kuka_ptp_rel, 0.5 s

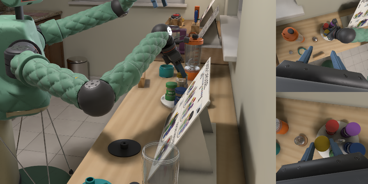R joints 88 62 -73 116 -108 85 51, 778 -330 119, 49 2 -87, 2 -100 -1, 50. L joints 105 12 -62 90 -87 99 29, 712 -170 404, 25 -33 -91, -80 -61 0, 61. Torso joints 496. Camera 306 -1674 575, 18 91 -36, 98 -20 0

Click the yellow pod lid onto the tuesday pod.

R: PTP_REL {A1 -0.94, A2 0.17, A3 -0.31, A4 0.24, A5 -0.85, A6 -0.83, A7 0.22}
R: GRIP(39.7)
